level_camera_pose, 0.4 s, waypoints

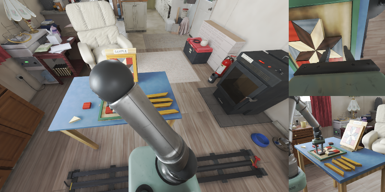R -202 650 394, 1 100 0, 10 0 -99, 44. Base. Camera 690, 0 78 62, 100 0 0
R450662348501600500510500401044 B500500500

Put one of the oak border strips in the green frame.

R454657349501600500510500400044
